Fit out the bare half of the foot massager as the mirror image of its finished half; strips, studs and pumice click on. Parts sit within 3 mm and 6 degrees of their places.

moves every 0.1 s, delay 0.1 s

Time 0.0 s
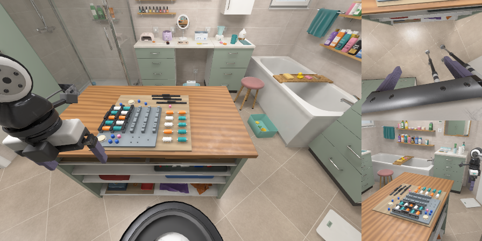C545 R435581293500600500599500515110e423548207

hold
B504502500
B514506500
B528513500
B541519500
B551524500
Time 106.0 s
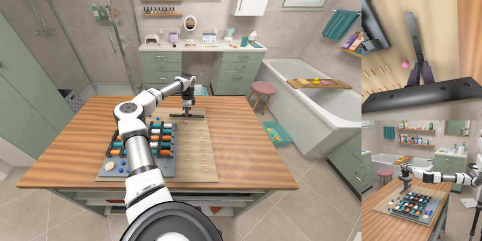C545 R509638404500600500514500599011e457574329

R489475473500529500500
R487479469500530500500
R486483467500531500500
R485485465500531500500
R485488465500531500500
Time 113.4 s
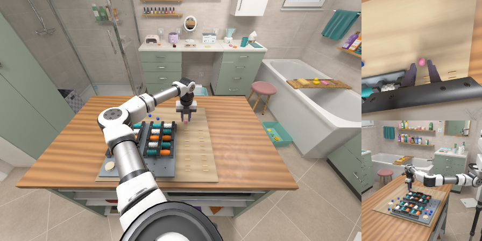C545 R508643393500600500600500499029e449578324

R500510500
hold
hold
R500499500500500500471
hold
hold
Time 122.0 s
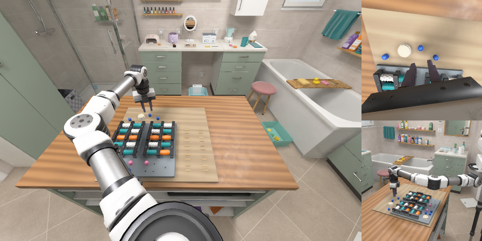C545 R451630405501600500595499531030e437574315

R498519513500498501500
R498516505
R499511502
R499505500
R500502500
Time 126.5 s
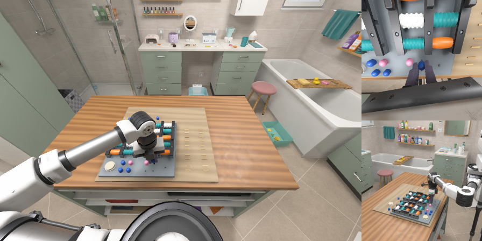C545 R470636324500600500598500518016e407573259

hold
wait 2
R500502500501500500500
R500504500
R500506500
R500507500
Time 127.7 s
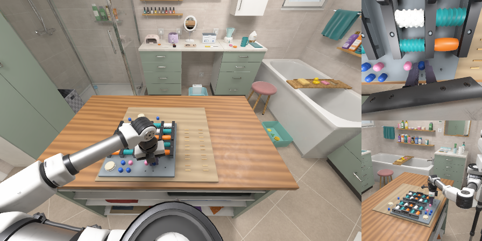C545 R470641324500600501598500518016e407576259

hold
R500510499
hold
hold
R500504499
R500500499
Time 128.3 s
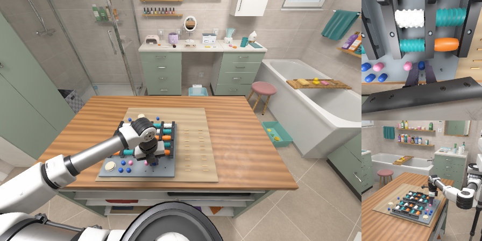C545 R470642324500600501598500518016e407577259

R500499499
R500498499500501500500
hold
hold
R500500500
hold
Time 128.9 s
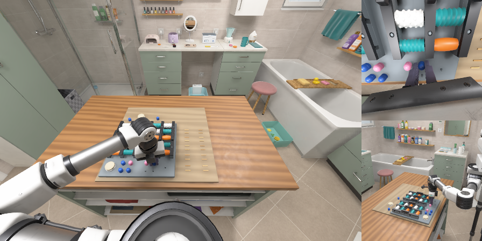C545 R470642324500600501598500518016e407577258

hold
hold
R500500500500500500510
R500500500500500500507
hold
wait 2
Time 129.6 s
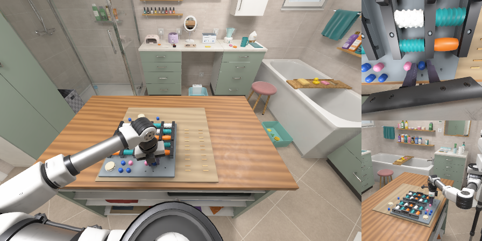C545 R470642324500600501598500517023e407577259

hold
R500491499
R500481501500500500506
R499472509
R498469521
R497473537
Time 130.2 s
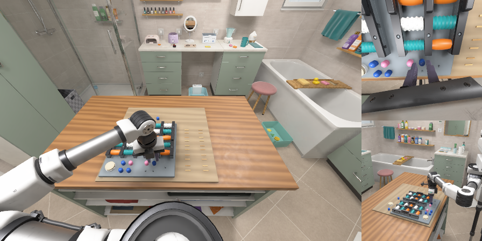C545 R469632328500600501598500517023e408572261

R497479548
R497487555
R496491556
R495495557
R495498557
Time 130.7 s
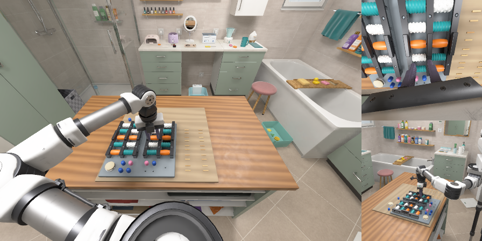C545 R468625354500600500598500518029e413569281

R495501558
R496502558
R496505557500500500500
R495507555
R495509552
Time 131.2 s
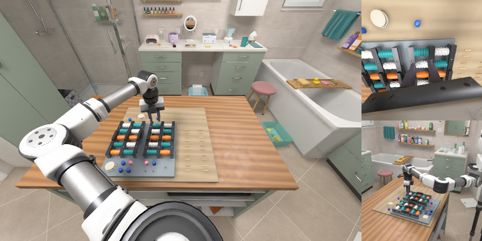C545 R466626382500600499598500517029e425570302

R496511547
R497514538501500500500
R497516530
R497518520
R498518511
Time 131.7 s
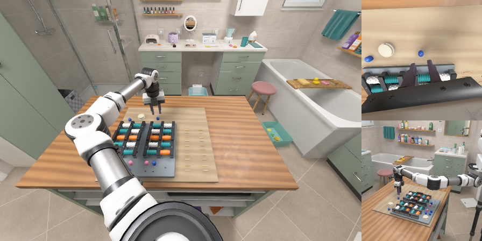C545 R464633400500600499598500517029e436574314

R499515503
R500509500
R500504500
hold
hold
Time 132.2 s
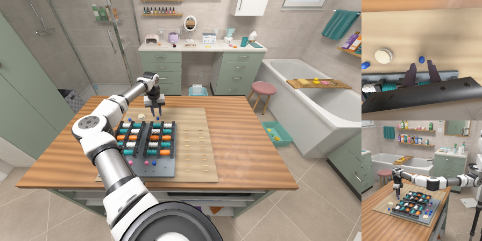C545 R464637401500600500598500518029e436576315

hold
R500510500
R500519500
R500522500
R501517500
R501509500
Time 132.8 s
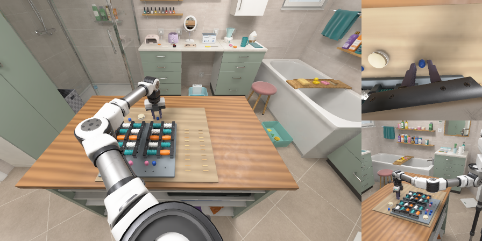C545 R464644401500600500598500517029e436580315

hold
hold
R500500500500500500471
hold
hold
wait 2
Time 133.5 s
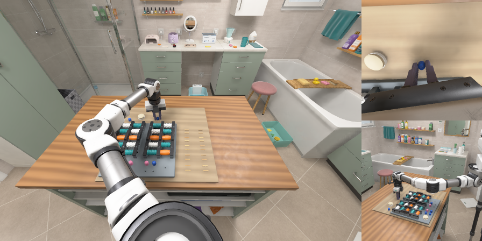C545 R464645401500600500598500517017e436580315

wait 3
R500491500
R499480497
R499467484
R499462469
R498466455
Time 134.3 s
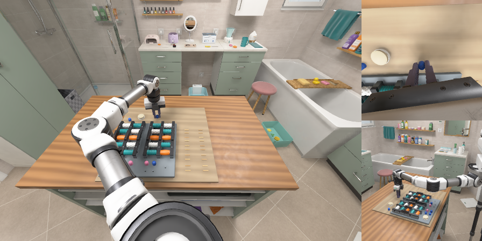C545 R464636397500600500598500518017e432574310

R498475449e470489463
R498485453
R499491462
R499495468
R499495470
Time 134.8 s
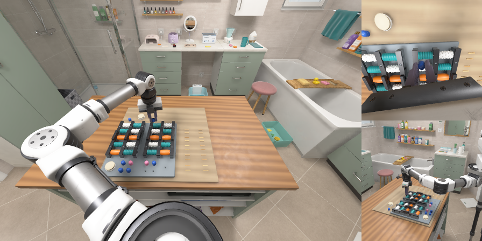C545 R463626376500600501598500518017e420570294

R499496469
R499497469
R499499469
R499498470
R499499470
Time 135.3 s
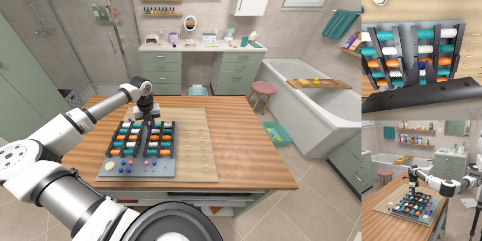C545 R463625361500600501598500518017e414569282

R499500470
R500501470
R499501468
R499503458
R498505447
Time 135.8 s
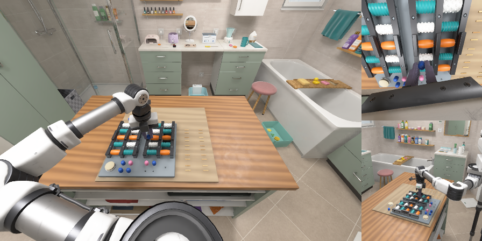C545 R462625345500600501598500518017e409569268

R498507444
R498510448
R499514456499500500500
R499517465
R499518478
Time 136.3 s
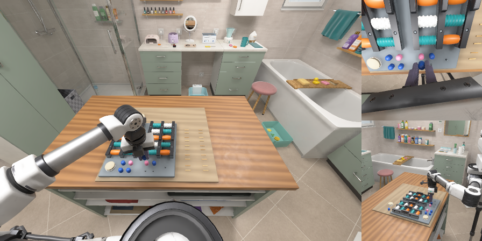C545 R461630320500600501598499518017e407572246

R500519490
R500515498
R500510500
R500505500
hold
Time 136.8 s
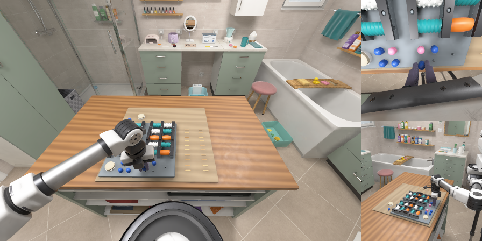C545 R461637316501600500598499518017e407575243

hold
hold
R499502500500500501500
R499505499501499501500
R499507499
R500508500
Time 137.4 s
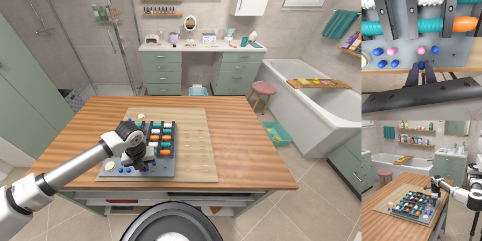C545 R461638316500600500598500518017e407575243

R500509500
R500510500
R500510500
R500511500
R500511499
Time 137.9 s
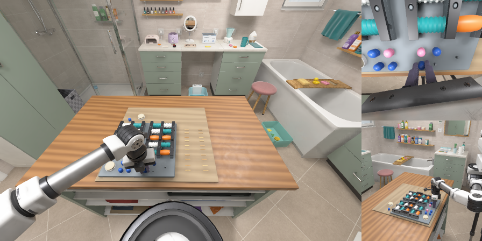C545 R461642316500600501598500518017e406577243

hold
R500511499
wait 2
R500505499
R500500499
R500498499
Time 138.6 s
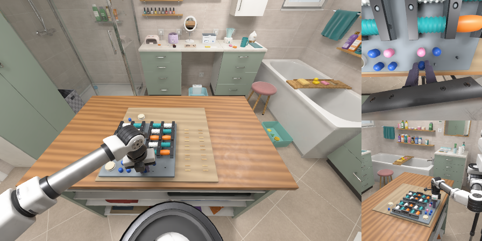C545 R461641316500600502598500518017e406577243

hold
hold
R500500500500500500500
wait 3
R500500500500500500510
R500500500500500500506
hold
hold
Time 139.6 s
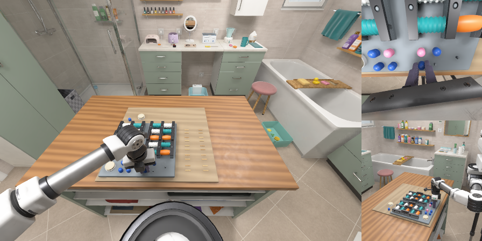C545 R461642316500600502598500518017e406577243

hold
hold
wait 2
R500491499499500500500
R499481501499500500506
R495475510499499500500
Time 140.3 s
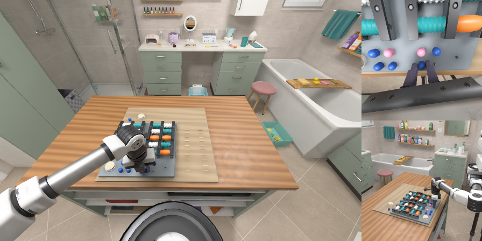C545 R461639316500600501598500518023e407575243

R490475522500497500500
R483479535500495500500
R478484545500494500500
R475489551500494500500
R475492552500494500500
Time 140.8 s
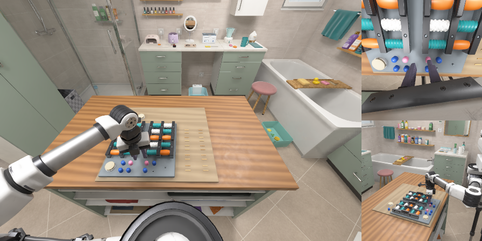C545 R454629331500600500597500525029e407570255

R474495552500494500500
R474496553501494500500
R474498553501494500500
R474499553501494501500
R474501553500494501500
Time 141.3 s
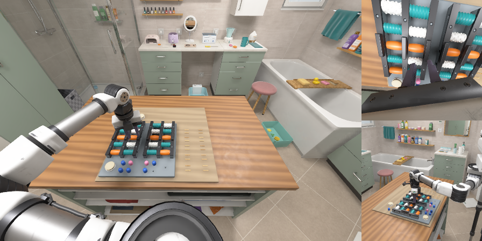C545 R442626355500600500594500534029e410570270

R474501553501494501500
R474503552501494500500
R475505551501494500500
R477508548500494500500
R479509544500495501500
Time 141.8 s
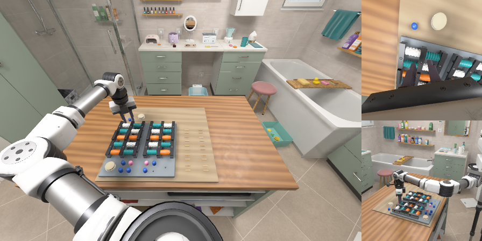C545 R429628383501600500589500545029e420572295

R481512537501496501500
R485514530501496501500
R489516519
R494517511
R497515504
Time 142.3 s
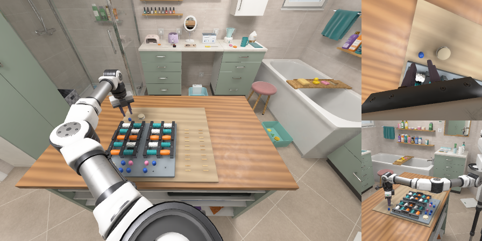C545 R421634398500600500587500550029e430576308

R499510501500499500500
hold
R500502500
hold
hold
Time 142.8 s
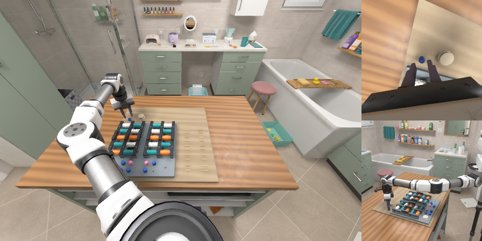C545 R421637399500600500586500551029e430577309

hold
R500509500
R501518500
R501522500
R500517501
R500509500
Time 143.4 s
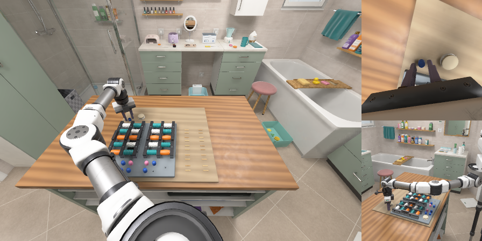C545 R421644399500600500586500551029e430581309

hold
R500500500
R500500500500500500471
R500500500
hold
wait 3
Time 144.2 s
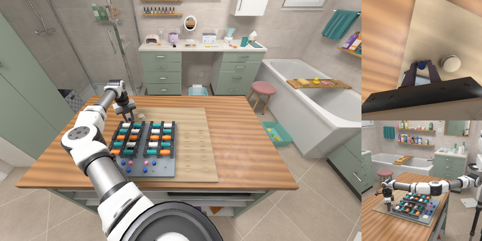C545 R421645399500600500586500551025e430581309

hold
hold
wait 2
R500491500
R502480497
R508468486
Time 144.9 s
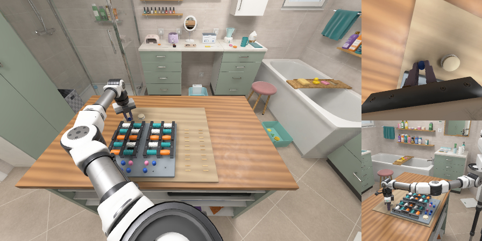C545 R421642398500600500586500551017e430579308

R515464473500499500500
R522467462500498500500
R527475454500498500500
R529483450499498500500e476491457
R530487448
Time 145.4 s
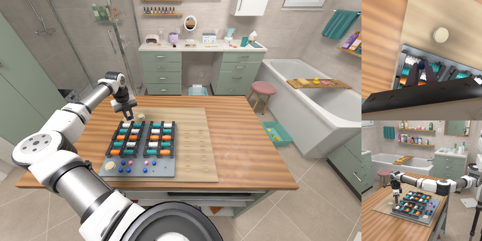C545 R431628382499600501585500553017e420572294

R531491448499498499500
R531494447499498499500
R531497447499498499500
R531498447
R531500448499498500500
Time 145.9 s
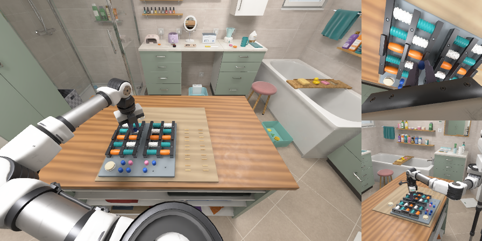C545 R446624357500600501583500555017e411568274

R531502448
R531505448499498499500
R531507448499498499500
R529509451
R526510456500499500500
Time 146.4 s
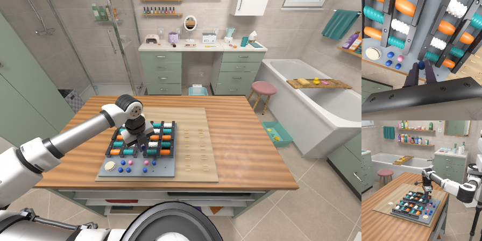C545 R462626328500600500582500558017e408567256

R522513463500499500500
R517516470
R511518482499499499500
R505519492
R502515498
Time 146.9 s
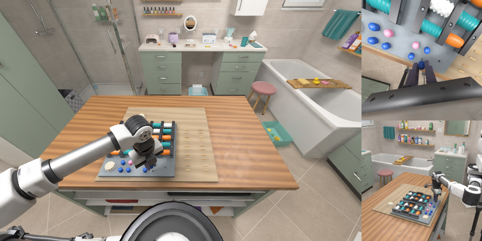C545 R470634316500600500581500559017e407570250

R500509499
R500504500
hold
R500501501
hold
hold
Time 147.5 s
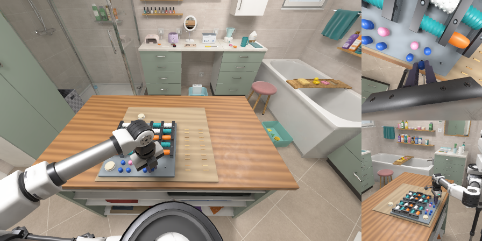C545 R470637316500600500581500559017e407571251

hold
R500502500501499501500
R501505500
R501506499e499507500
R500507499e500508501
R500508500
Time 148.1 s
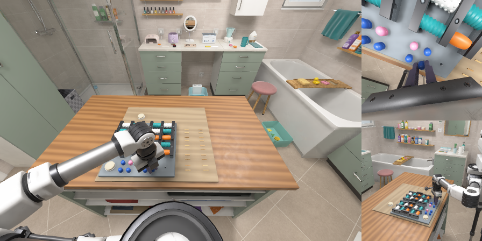C545 R470640315499600501580500560017e407574251

R500510500
R500511500
R500511500
R500511500
hold
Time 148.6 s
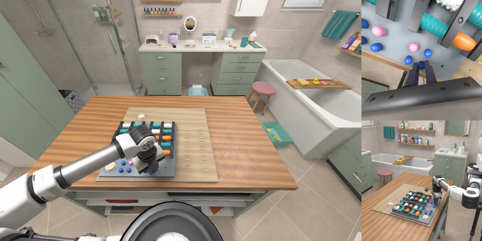C544 R470642316499600501580500560017e406575252

hold
hold
R500505500
R500500500
R500499499
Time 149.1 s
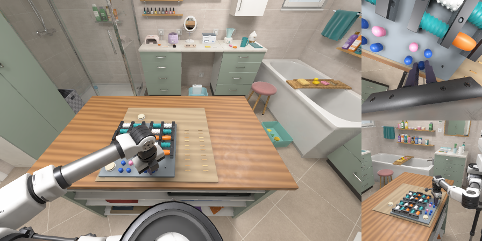C545 R470642316499600501580500560017e406575251

hold
R500498500
hold
hold
R500500500
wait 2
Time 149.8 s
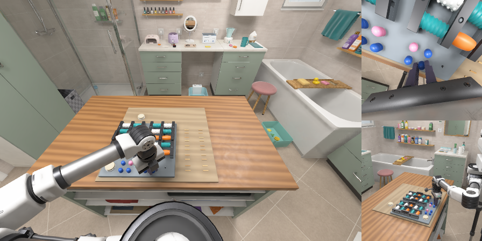C545 R470642316499600501580500560017e407574251

hold
R500500500500500500510
R500500500500500500507
hold
hold
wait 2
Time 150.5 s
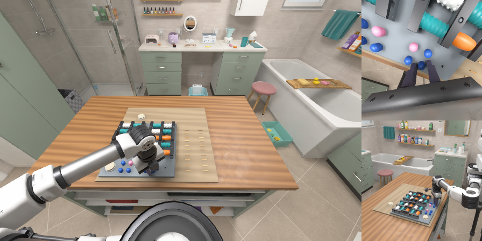C545 R470642316499600501580500560024e407574251

hold
hold
R500490500
R500481502500500500531
R496474511
R491474524
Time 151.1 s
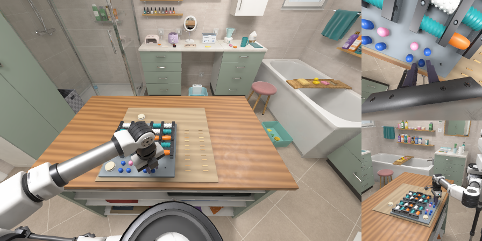C545 R469636317499600501580500560024e407571252

R486477539
R482483549
R480488554
R480491555
R480493556
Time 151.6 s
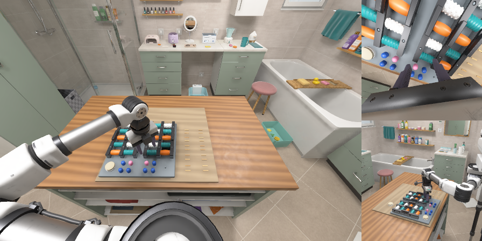C545 R461627340499600500580500560055e409568266

R479495556
R479496556500500500500
R479498556
R479500556
R479501556501500500500
